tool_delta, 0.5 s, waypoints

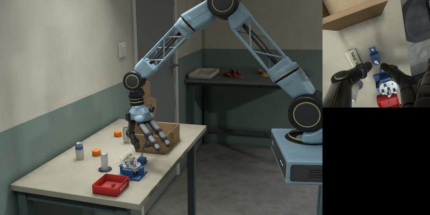R -101 557 1583, 5 100 -5, 75 -7 -66, 20, tips 0 -23 176, 30 125 157, 0 21 178, -30 124 157. Camera 641, -1 24 97, 100 3 0

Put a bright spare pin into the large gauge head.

R500500519500500500499t500499500i500501499m500500500r500499500
